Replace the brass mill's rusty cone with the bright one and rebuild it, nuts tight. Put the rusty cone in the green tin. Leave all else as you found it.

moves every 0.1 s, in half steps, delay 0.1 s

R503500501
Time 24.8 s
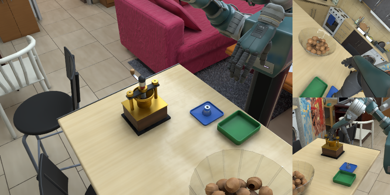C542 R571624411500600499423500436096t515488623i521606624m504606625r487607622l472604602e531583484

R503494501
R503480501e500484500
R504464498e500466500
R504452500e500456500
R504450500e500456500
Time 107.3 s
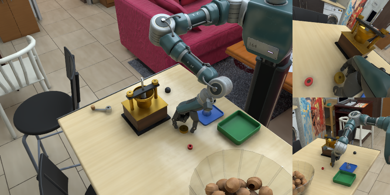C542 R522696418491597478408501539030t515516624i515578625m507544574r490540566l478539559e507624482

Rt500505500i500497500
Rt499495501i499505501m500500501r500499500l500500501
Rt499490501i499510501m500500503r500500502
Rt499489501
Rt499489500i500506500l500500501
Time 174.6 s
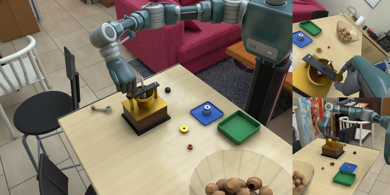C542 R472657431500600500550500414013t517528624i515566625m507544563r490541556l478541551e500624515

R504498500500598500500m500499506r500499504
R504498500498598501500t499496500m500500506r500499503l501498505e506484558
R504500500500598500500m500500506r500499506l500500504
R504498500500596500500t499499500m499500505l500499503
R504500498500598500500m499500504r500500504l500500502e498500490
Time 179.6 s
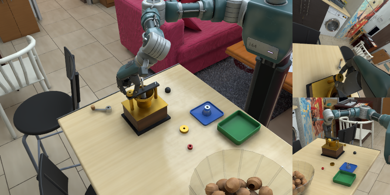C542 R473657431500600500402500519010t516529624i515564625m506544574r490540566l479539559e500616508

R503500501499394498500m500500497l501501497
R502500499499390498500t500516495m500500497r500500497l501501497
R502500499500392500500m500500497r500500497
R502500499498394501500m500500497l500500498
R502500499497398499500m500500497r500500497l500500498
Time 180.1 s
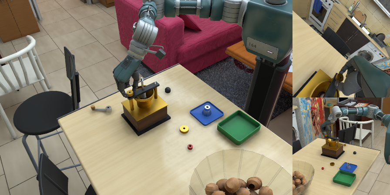C542 R473657431500600501428501431009t516530624i515563625m506544569r490540561l479540555e501619528

R502500499499402498500
R502498499499402498500m500500497r500501497l500501498
R502498499497402499500
R502500499497402499500m500500497
R504498498499398498500m500501498r499501499l500501499e494508424
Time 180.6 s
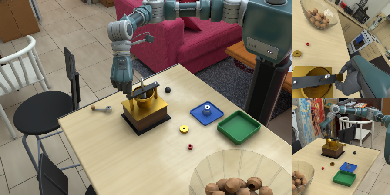C542 R472657431499600500508500400009t516530624i515563625m507544565r491541557l479541552e501624528

R504498498499406498500t499509498i501491498m500500499
R504498498499430498500t500501500i500499500m500500501r500500501l500500501
R504498500499456498500t500499500i500501500r501499501l500499501
Rt499498500i500501500
Rt499498500i500501500m500500501
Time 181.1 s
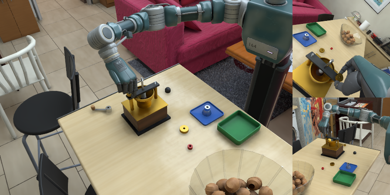C542 R472657431500600500565500424011t517528624i515565625m507544564r491541558l478541552e500625512

Rt499498500i500502500
Rt499497500i500503500
hold
Rt499499500i500501500m500499504r499499502l500500502
R504498498500510500500t499497500i500503500m500500506r499499506l500499503
R504498498500528500500t499497500i500503500m500500506
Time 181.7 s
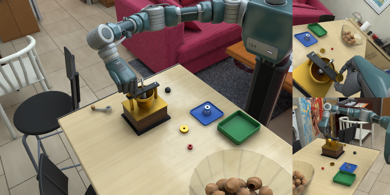C542 R472657431500600500565500424016t516525624i515568625m507544566r491541558l478541553e500625511

R503496501501558502500i500503500m500500505l501498503e498496555
R502496504501588502500m500500502r500500502l501499503
R503496503501602502500t500499500m499500502r500500502
R504498500500600500500l500500502
R504498498498596501500r500501501
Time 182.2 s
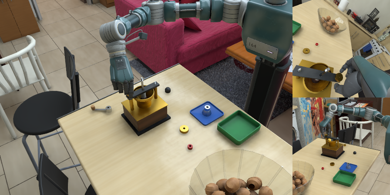C542 R472656431500600501512501401021t515522624i515572625m506543573r490540565l479539558e500624526

R504500498500596500500m500500501l500500502
R504500500500598500500
R504498500501604502500e495500474
R504498500501608502500i500499500
R504498498501612502500t500506499i500494499m500500499l500500499e492492429
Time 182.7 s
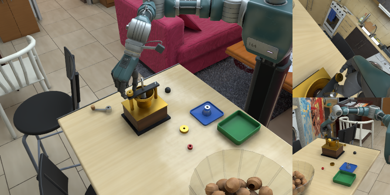C542 R473656431500600501431501428021t515522624i515572625m506543574r490541566l478539560e501621530

R502498499501612502500t500503500i500497500m500501500l501500500
R504498498501610502500t500507500i500496500e499488404
R504502500503600501500t500502500i500497500m500500501e504484411
R504502500503576501500t500503500i500495500
R504500500502544499500t500503500i500496500
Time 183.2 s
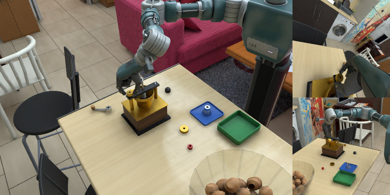C542 R473657431500600499401500516013t515528624i515568625m506544574r490541566l479539560e500618510

R503500503502502499500i500496500
R503502503502466499500t500499500i500499500e497498532
R503502501500430500500t500505499i500493498m500500499l500501499
R502500499499406498500t501512497i502487496m500500497r500500497l500500498
R503498501499394498500t501517495i502483494l500500497e501510590
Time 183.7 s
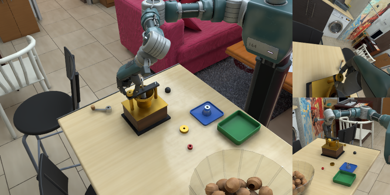C542 R473657431500600500400500509011t515528624i515565625m506543574r490541566l479539559e500618511

R503498501499390498500m500500497r500500497l501500497
R502498499497390499500m500500497r500500497
R502498499497394499500i503484495m500500497r500500497l501501498
R502498499497398499500t500516495m500500497r500500497l500500498
R502498499497402499500m500500497r500500497l500500498e501512506
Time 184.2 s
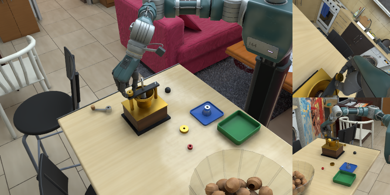C542 R472657431500600501436501423009t516530624i515563625m506544569r490541561l479539555e501621530

R502498499497404499500
R504498498497404499500m500500497r500501497l500501498
R504498498499400498500
R504498498499396498500m500500497
R504498498497408499500t500508498i501491498m500500499r499500500
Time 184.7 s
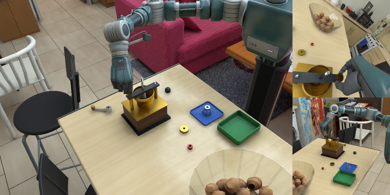C542 R472657431500600501519501402009t516530624i516564625m506544565r490541557l479540552e500625525

R505498498498434501500t500499500i500499500m500500502r500499501l500499501
R504496500i500501500m500500502
R504496500501508502500t499499500i500502500e497490503
R503496501500546500500t499499500i500502500
R503494501502580499500t499498500i500503500
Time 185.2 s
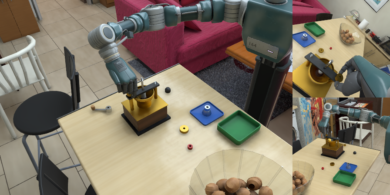C542 R472657431500600500559500419012t517527624i516565625m506544566r490540558l478539553e500625514

R503496501503596501500t500495500i500505500m500500502r500500503l501500502
R503498501501598502500t499495500i499505500m500500506r500500504l501499502
R504500500499596503500m500500506r500499503l500500505
R504498500498596501500m500500505r500500502e505480531
R504498500500598500500i500501500r500500502
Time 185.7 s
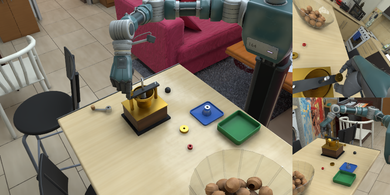C542 R472656431500600501483501401020t515522624i515571625m506543571r491540561l479539556e501623530

R504498498500602500500m500500502r500500502l500500502e496500482
R504500498501608502500t500501500i500499500r500500504
R502500499501612502500t500506499i500494499r499501502
R504496498501612502500t500502500i500498500r499501502
R504498500503610501500t500504500i500495500e498484411
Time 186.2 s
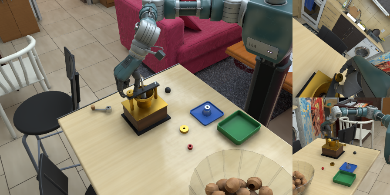C542 R472656431500600500411500455019t515523624i515570625m506543574r490540565l478539559e500621524

R504500500503604501500
R504502500503582501500t500503500i500495500e505490423
R504504500502556499500t500503500i500495500
R505500502502516499500t500503500
R504500500502478499500t500501500i500499500
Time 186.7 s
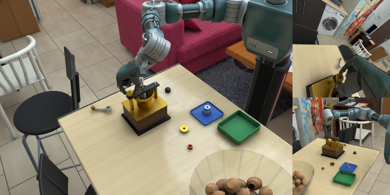C542 R472656431500600499406500533012t515528624i515565626m507543574r490540566l478539559e500618505

R503500501502440499500t500504499i501493498r500500499e496494554
R503500501499412498500t501511497i502486496m500500497r500500497l501500497
R503500501499396498500t501516495i503482494
R503500501499390498500m500500497r500500497
R503498501499390498500t500516495i503483494m500500497r500500497l501501498
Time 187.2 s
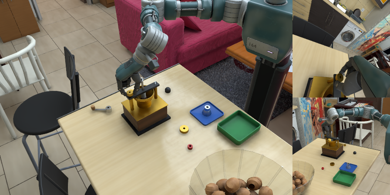C542 R472657431500600500403501478009t516529624i515563625m507543571r490540564l479539557e500618519

R503498501497392499500m500500497l501501498
R502498499497396499500m500500497r500500497l501501498
R502498499497400499500t499515495m500500497l500500498e501510513
R502498499497404499500i502482494m500500497r500501497l500500498
R502498499497404499500
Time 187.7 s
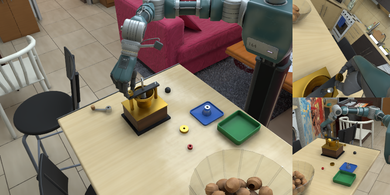C542 R472657431500600501462501407009t516530624i516563625m507543567r490540560l479540554e501622531

R502498499499402498500m500500497r500501498l500501498
R502498499499398498500
R504498498497402499500t500510498i502488497m500500499
R504498500497424499500t500502499i501497499m500500501l500499501e497494425
R504498500499456498500t500499500i500501500m500500502r500500501
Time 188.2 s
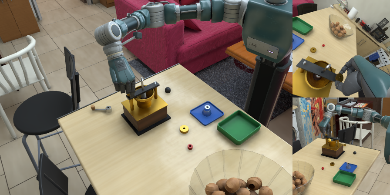C542 R472657431500600500547500412009t517529624i515563625m507544563r490541557l478541552e500626517

R503496501502496499500i500502500
R504496498500534500500t499498500i500501500
R503496501501570502500t499498500i500502500
R503496503501592502500t499493500i500507500m500500502r500500502l501500502
R503496503500600500500t499495500m500501504r500500503e505484570
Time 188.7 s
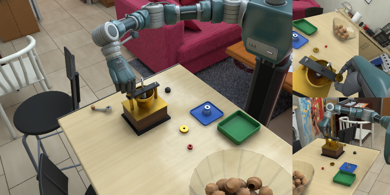C542 R472656431500600500540501408013t516527624i515566626m507544565r490541558l478540553e500625520

R504498500500598500500m499500506r500500504
R504498498500596500500m499500506r500500504l500500502
R504500498500596500500
R504500500500600500500r500500502l500500502e497504488
R504498498501606502500m500500502r500500502l500500502
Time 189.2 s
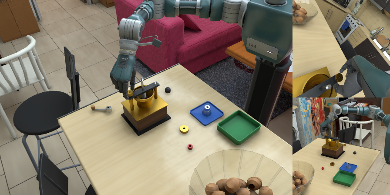C542 R472656431500600501455501411021t516522624i515573626m506543573r490541563l478540556e501620532

R504498498501610502500
R504498498501612502500i499499500r500499502l501499503e493484426
R504500500501610502500t500501500i500497499r500499501l501499502e497478414
R503500501503608501500t500507499i501491498m500500499r500500499l501500500
R504500500503592501500t499504501i500495500m500501500r499500500l500500501
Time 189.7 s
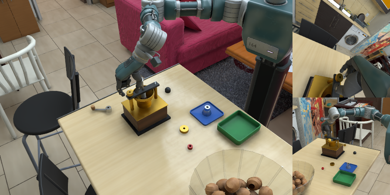C542 R473656431500600499401500487021t516522624i515572625m506543574r490540566l479539559e500618517

R506502499503566501500t499508501i499497501l500500501e507480438
R504502500502538499500t499502501i499498501m500500501r500500501l500500501
Rt500505500i500495500
Rt501504499i501495499r500500499l500500499
Rt501511497i501489497m500500497r500500497l500500498
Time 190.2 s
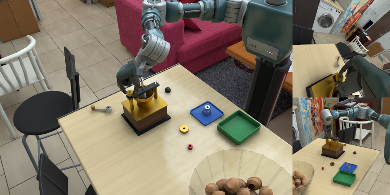C542 R473656431500600500407500538011t515529625i515566626m506543574r490540566l479539560e501615504

Rt502517494i503483494l501500497
R503500501500492500500t502518494i503483494m500500497r500500497
R503498501500476500500m500500497r500500497l501501497
R503498501500448500500m500500497r500500497e495496544
R502500499500416500500m500500497r500500497l500500498
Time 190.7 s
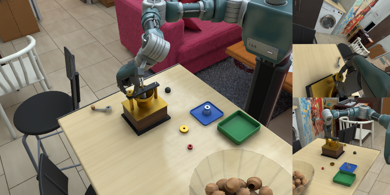C542 R473657431500600500405500531008t516530624i516563625m506544571r490540562l479539556e501615506

R500500500500396500500m500500497r500500497l500500498
R500500500499392498500e502510589
R502500499497394499500m500500497r500501497l500501498
R502500499497396499500
R502500499497400499500t500518495m500500497l500501498
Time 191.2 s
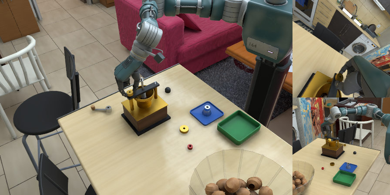C542 R473657431500600501416501447008t516530624i516563625m506544566r490540558l479540553e500617526

R502500499499404498500
R502500499499406498500m500501498r500501499l500501499
R504500498499406498500
R504500498497404499500e493516459
R504500498499400498500r499502499
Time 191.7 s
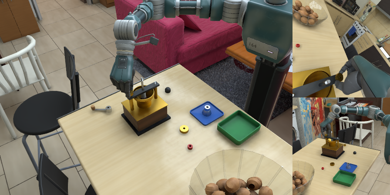C542 R472656431500600501487501401009t516531625i516564625m506545563r490542556l478542551e501622530

R504498498499398498500t500516495i502485495r499501500
R505498498499414498500t500507498i501493498
R506498499499438498500t500499500i500499500r501499500
R506498499500476500500i500501500
R504496500501514502500t499499500i500502500e499494512
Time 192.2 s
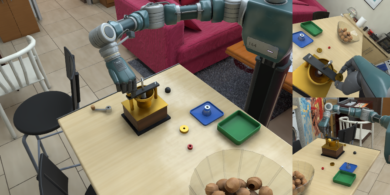C542 R472656431500600500560500420010t517530625i516564625m506545563r490542556l478542551e500624513

R503496503501554502500t499499500i500503500
R503496501500584500500t499497500i500504500
R503498501500598500500t500492499i500506500m500499505r499499502l501498502
R504498500500598500500t499494499i499505500m500499506r499499506l500499503e508484562
R504498500500596500500i499502500m500500506l500498506
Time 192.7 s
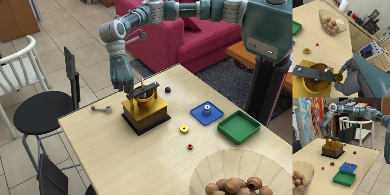C542 R472656431500600500514500401017t516525625i516569625m506544564r491542557l478541551e500623526

R504498500500594500500m500500506
R504500498501594502500m500500505r500500502l500500502
R504498498501598502500m500500502r500500502l501500502e496498476
R502498499500604500500t500501500i500498500m500500502r500499504l501500503
R503500501500608500500t500502500i500497500
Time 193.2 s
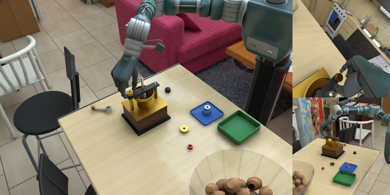C542 R473656431500600500434500425022t515521624i515572625m506544573r490541563l478540557e501618531

R504498498501610502500t501507500i501493499m500500499r501500500l500500499e494486417
R505498498503610501500t500503501i500497500m500500501r500500501l500499500
R504500500503606501500t500507500i500496500
R505500502503584501500t499503500r500500501l500500501e505492423
R505502502503554501500t500504500i500496500e507476447
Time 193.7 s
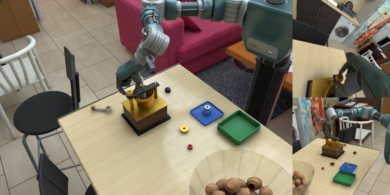C542 R473656431500600499401500512014t515526624i516567625m506543574r490540566l478538559e500617511

R503500501502514499500t500501500i500499500
R503500501502478499500t501507498i500493498m500500499r500500498l501500499
R503500501501440497500t502514496i502487496m500500497r500500497l501500497e496500554
R503500501499412498500t502516495i502484495
R501500502499396498500t501516495m500500497r500500497l501500497
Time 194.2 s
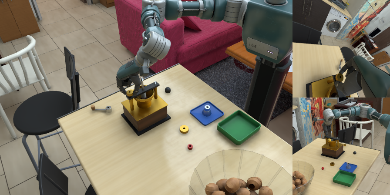C542 R473657431500600500401500514009t516530624i515564625m506543573r490540565l479539558e500613510

R500500500500390500500i502485495m500500497r500500497
R502500499498392501500t499516495m500500497l501501498
R502500499497396499500m500500497r500500497l500500498
R502500499497402499500
R502498499497406499500m500500497r500500497l500500498
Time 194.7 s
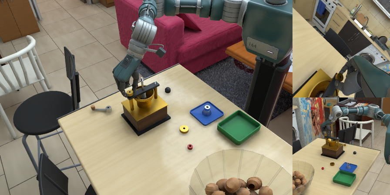C542 R473656431500600501431501428008t517530624i515564625m507544568r491540561l479540554e501618530

R502498499499406498500
R502500499499404498500t499515495m500500497r499501498l500501498e494518472
R504498498499404498500
R504498498497400499500
R504498498497400499500t498511497i502488497m500501499r500501499l500501500
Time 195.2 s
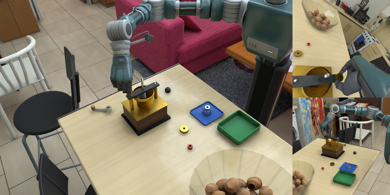C542 R472656431500600501509501400008t517531624i515564625m507544564r490541557l479540552e500623527

R505498498499420498500t500504499i501496499m500501500r501500500l500500501e496496418
R505498498499448498500t500499500i500501500m500500501
R504496500500488500500t500499500r500499501l500499500
R504496500502526499500t499499500i500502500
R503496503502564499500t499499500i500503500
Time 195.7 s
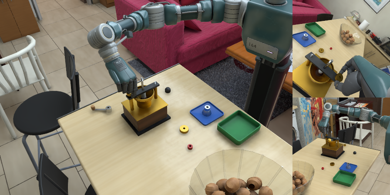C542 R472656431500600499561500421012t517528624i515565625m507544564r491540557l478540552e500623513

R503496501500590500500t500495500i500505500m500500501r500500501l501500501
R503496501501600502500t499493500m500499505r500500503l500500503e507488574
R504498500501598502500t499495500i500503500m500500506r500499504l500499503
R504500500500594500500i500502500m499500506r500500506l500499505
R504500500500594500500m499500505
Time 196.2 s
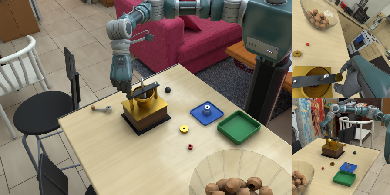C542 R472656431500600501491501400020t516522624i515571625m507543569r490540560l478539554e501621530

R502498499500594500500t499500500m500500502r500501503l501500503
R504498498501600502500m500500502e496498476
R504498498501604502500t500502500i500498500r500500501l500500502
R504498498501608502500t500504500i500497500l500500501
R502498499501610502500t500500501i500501500e495486415
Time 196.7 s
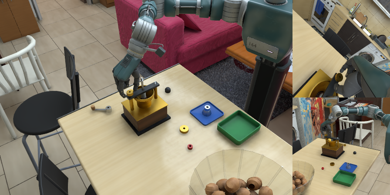C542 R473656431501600500418501443021t515522624i515572625m506543574r491540565l479539559e500619527

R504498500501610502500t500504500i500496500
R504500500503600501500t500504500i500495500
R504502500503576501500t500506500i500491500e507484431
R504502500502544499500t500505500i500496500e506476460
R503498503502504499500t500504500i500496500
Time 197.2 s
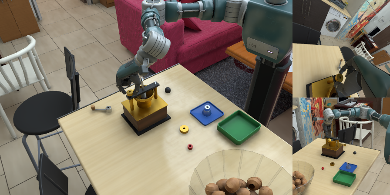C542 R472656431500600500404500528012t515527624i515566625m506543574r491540566l479539559e500616507

R503500503502466499500t500505498i500495498
R503500501500430500500t501511496i501488496m500500497r499500498l500501498
R503500501499406498500t501516495i502484495r500500497l501500497
R503498501499394498500m500500497r500500497l501501497
R502498499499390498500t500516495m500500497r500500497l501501497
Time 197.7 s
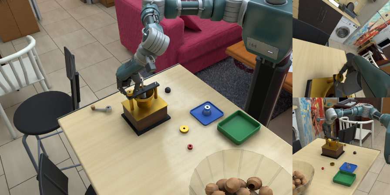C542 R473656431500600500400500491009t516530624i515563625m506543572r490540564l479539558e500615516

R502500499497390499500m500500497r500500497
R502500499497392499500t499515495m500500497r500500497l500500498e507514550
R502500499497398499500i503484495m500500497r500500497l500500498
R502498499497402499500
R502500499497402499500m500500497r500501498l500501498
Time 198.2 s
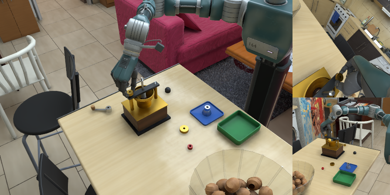C542 R472656431500600501451501413008t516530624i515564625m506543567r490540559l479540554e501619532

R504500498497402499500
R504498498499402498500
R504496498499398498500m500501498r499501499l500501499
R504496498497408499500e496498417
R504494500498432501500
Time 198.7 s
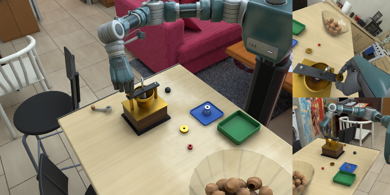C542 R472656431501600501537501407008t515530624i516564625m506544564r490541557l478541552e500624520

R504492500499460503500m500501499r500501499
hold
hold
hold
hold
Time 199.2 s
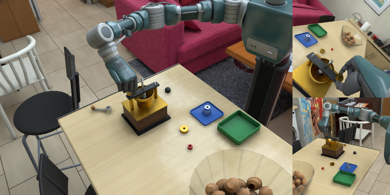C542 R472656431500600500565500424009t515530624i516563625m506545562r490542556l478542551e500623511

R504484500
R504468500
R506446508
R511434519500502500500
R519440542500506500500t502515496r500501499
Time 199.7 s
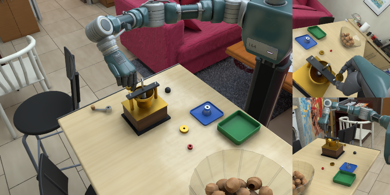C542 R473648432500600500565500424009t515530624i516563625m506545562r490542556l478542551e500620511

R524462564502508499500
R530492583500510500500e505508594
R534520592500510500500e511516609
R535542594500510500500e520524614
R535554587500512500500e528522606
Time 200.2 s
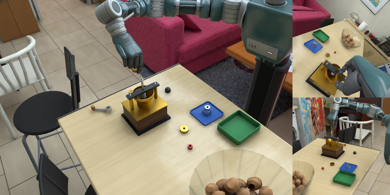C542 R479644452499600500559500419009t515530624i516563625m506545562r490543556l478542551e501620532

R531566580501512497500
R529572575501512497500
R527580569500510500500
R526586563500510500500
R523592556500512500500
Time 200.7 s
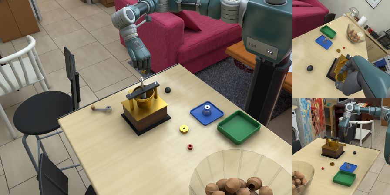C542 R487663472500600500550500413009t515530624i516563625m506545562r490543556l478542551e511625558

R519594546500512500500
R515590535500510500500
R513582525500506500500
R508566514500504500500
R505552506
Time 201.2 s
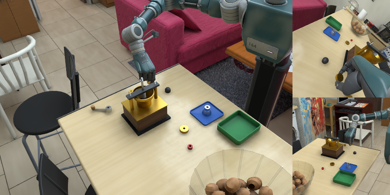C542 R490687482500600500543500410009t515530624i516563625m506545562r490543556l478542551e519627570

R503538501
R503528501
R503516501
R502510499t502512497i501488496
Rt500504499i500496499
